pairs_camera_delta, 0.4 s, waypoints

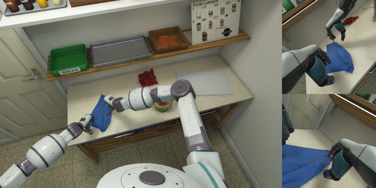R -256 94 1339, -11 44 89, -60 -75 29, 52, tips 21 22 153, 30 94 154, 6 94 154. L -381 238 1234, 2 51 86, -2 86 -51, 52, tips 21 -22 153, 30 -94 155, 6 -94 155. Base. Camera 2036, -2 -58 -81

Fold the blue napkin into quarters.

R: position x=+36 y=+91 z=-77 rotation rx=-3.3 ry=+12.3 rz=+12.1 grip=-1 thumb thumb_x=+0 thumb_y=+0 thumb_z=+0 index index_x=+0 index_y=+0 index_z=+0 middle middle_x=+0 middle_y=+0 middle_z=+0 | L: position x=-83 y=-14 z=-2 rotation rx=+0.7 ry=+16.8 rz=+22.9 grip=+1 thumb thumb_x=+0 thumb_y=+0 thumb_z=+0 index index_x=+0 index_y=+0 index_z=+0 middle middle_x=+0 middle_y=+0 middle_z=+0 | base forward=+0 left=+0 turn_left=+0.0
